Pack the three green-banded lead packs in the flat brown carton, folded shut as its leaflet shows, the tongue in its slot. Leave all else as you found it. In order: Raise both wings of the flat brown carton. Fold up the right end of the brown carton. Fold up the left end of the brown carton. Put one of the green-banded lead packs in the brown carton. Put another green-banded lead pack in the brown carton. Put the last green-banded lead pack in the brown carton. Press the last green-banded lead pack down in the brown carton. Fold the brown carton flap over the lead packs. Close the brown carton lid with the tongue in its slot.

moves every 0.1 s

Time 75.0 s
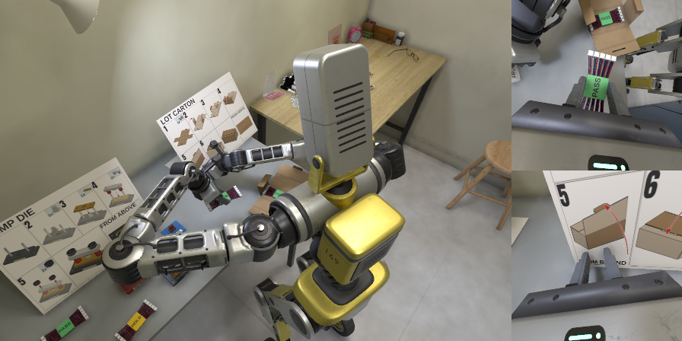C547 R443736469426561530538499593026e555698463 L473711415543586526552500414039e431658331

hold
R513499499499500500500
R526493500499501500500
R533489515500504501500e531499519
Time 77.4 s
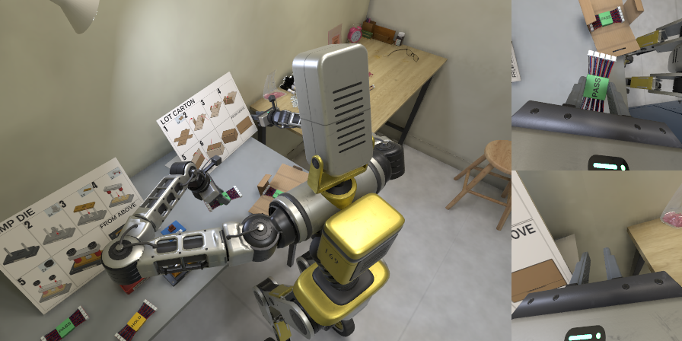C547 R494735560435541564571500571026e582690479 L473711415543586526552500414039e431658331

R486502494
R490501486500499500500
R490500482500498500500
R489500480500498500500
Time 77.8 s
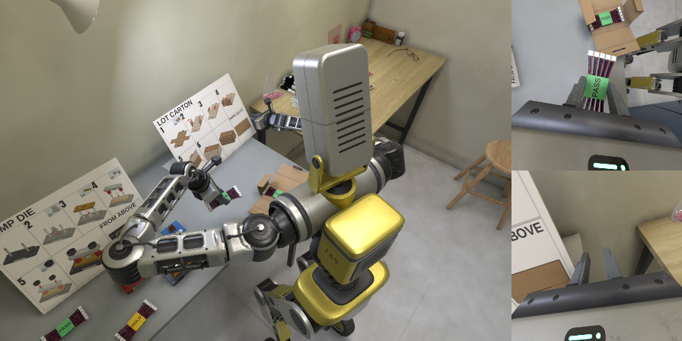C547 R489735554434541563569500572026e581693477 L473711415543586526552500414039e431658331

R489500480500498500500
R490500481500498500500
R491500481500498500500
R490500480500498500500
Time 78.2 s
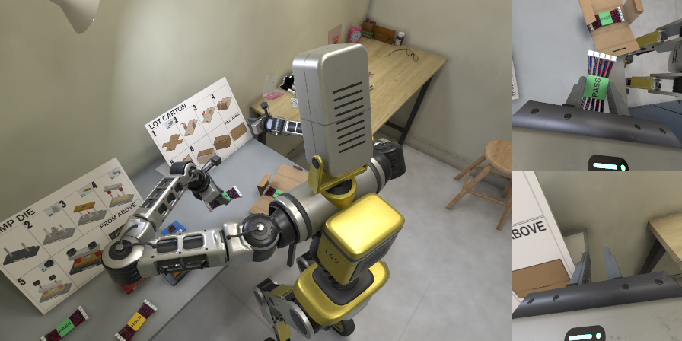C547 R485735546433541561567500574026e583697476 L473711415543586526552500414039e431658331

R490500481500498500500
R492500485500498500500e500511493
R495500490e499511493
R497501495500499500500e499507496
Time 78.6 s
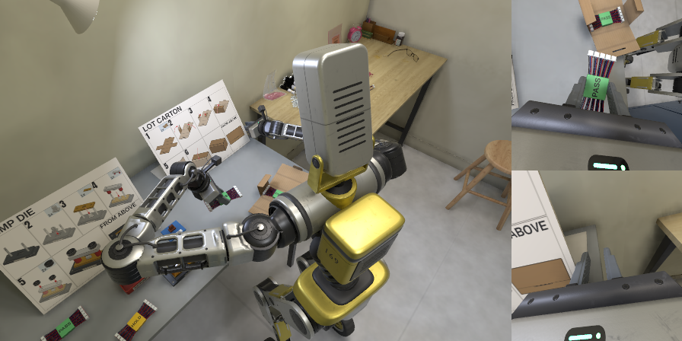C547 R482735540431541560566500575026e583701473 L473711415543586526552500414039e431658331

hold
R500500500
hold
R502499499
R510495497
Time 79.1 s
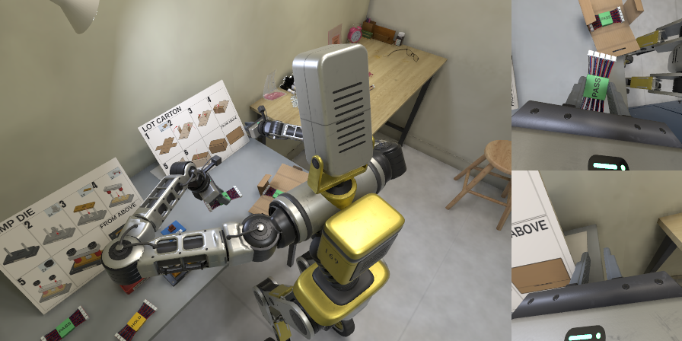C547 R483735540431541560565500576026e583702473 L473711415543586526552500414039e431659331

R520491493499500499500
R527486485497500497500
R527483475496499495500
R521482462494498493500
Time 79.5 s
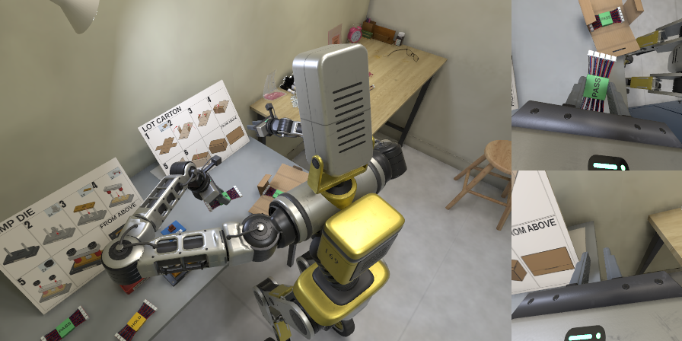C547 R491730535432544559565500576026e597701475 L473711415543586526552500414039e431659331

R514484451492496490500e522485506
R507486442491495489500e512484507
R503486438491494488500
R501488436490494487500
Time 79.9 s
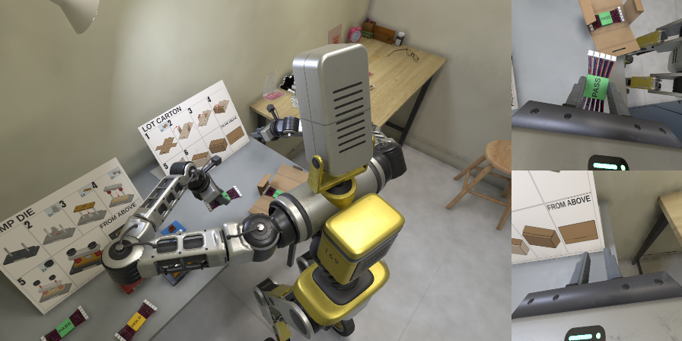C547 R497723510437562547560499580026e603695477 L473711415543586526552500414039e431658331

R502489436490494487500
R504495435491494488500
R506501435492495488500
R508506435492496488500
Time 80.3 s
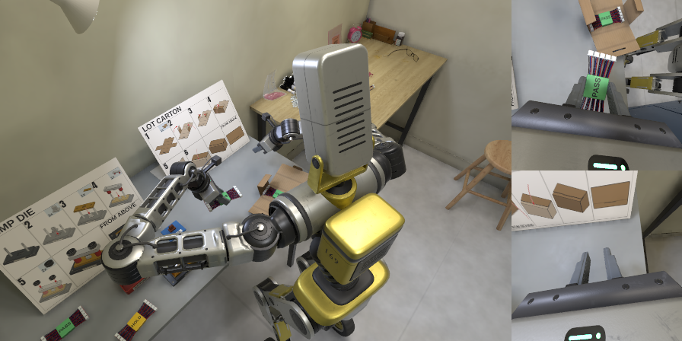C547 R500720482447577534553500585026e598694478 L473711415543586526552500414039e431658331

R509509436492496488500e477503499
R509510443493497489500
R507508453495498491500
R505506467496498494500
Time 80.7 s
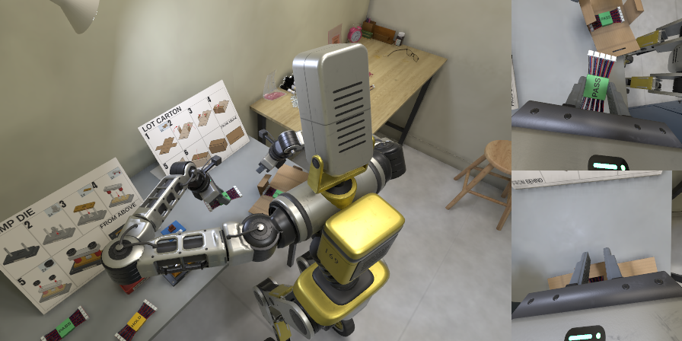C547 R504724458458587524550499587026e588696477 L473711415543586526552500414039e431658331

R503503481
R501502492499499498500
R500501497
hold
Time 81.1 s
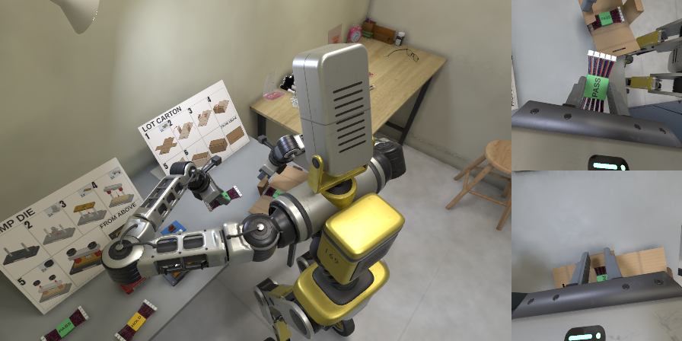C547 R505725453461589522548499588026e585697476 L473711415543586526552500414039e431658331

hold
R500500500500500501540
R500500500500500500540
R500500500500500500540
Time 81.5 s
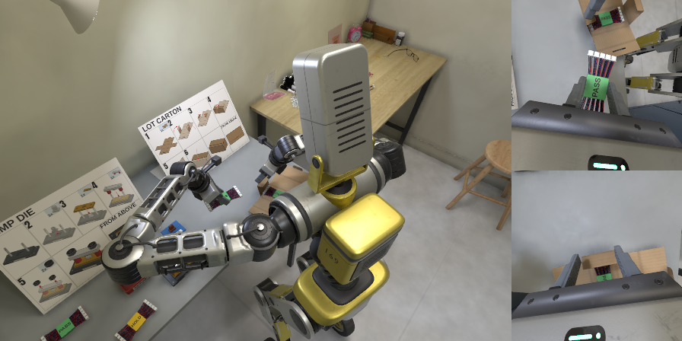C547 R505725453461589522548500588071e585697476 L473711415543586526552500414039e431658331

R500500500500500500530
R500500500
hold
R500502500
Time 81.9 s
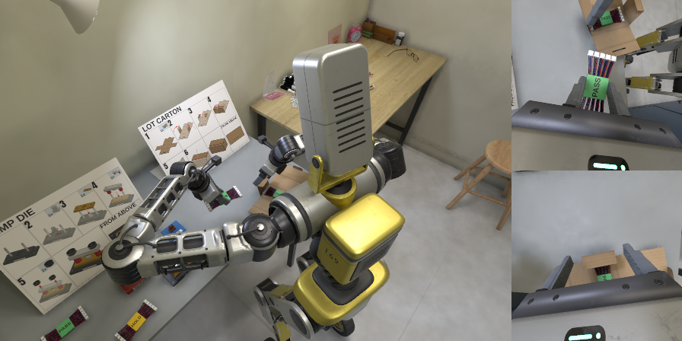C547 R505725453461589522548500588092e585697476 L473711415543586526552500414039e431658331

R500513500
R500525500
R500528500
R500524500
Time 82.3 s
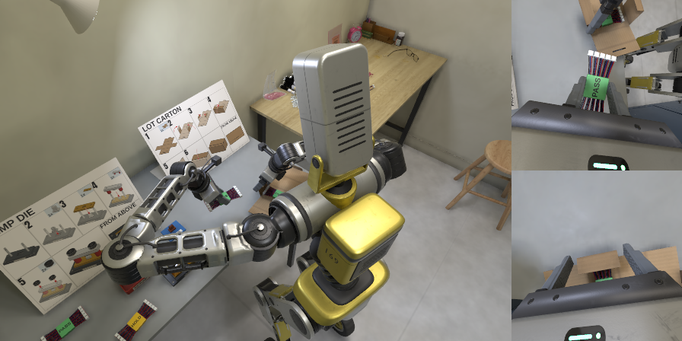C547 R505734453461589522548500588092e588700475 L473711415543586526552500414039e431658331

R500513500
R500504500
hold
hold
R500500500500500500468
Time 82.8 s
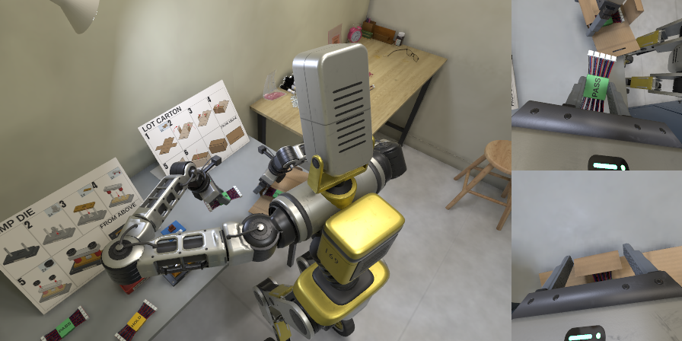C547 R504737453461589522548500588089e589702474 L473711415543586526552500414039e431658331

hold
hold
hold
R496500498499495500500
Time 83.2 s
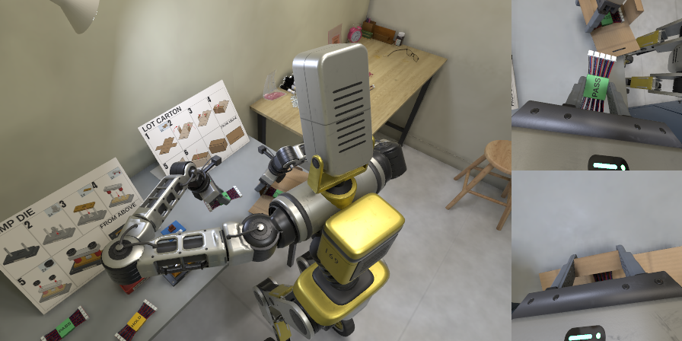C547 R504737453460589522547500588069e589702474 L473711415543586526552500414039e431658331

R488499495499487500500
R482499494500482501500
R481500493500480501500
R484500492500480500500
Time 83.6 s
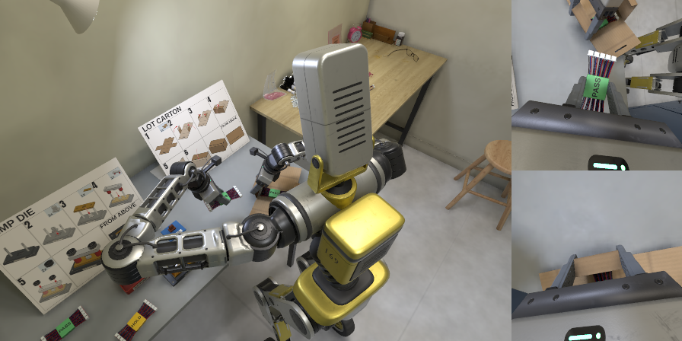C547 R497737450456589510523500597069e586700475 L473711415543586526552500414039e431658331

R485500491500480500500
R486500491500480500500
R487500491500480500500
R488500491500480501500
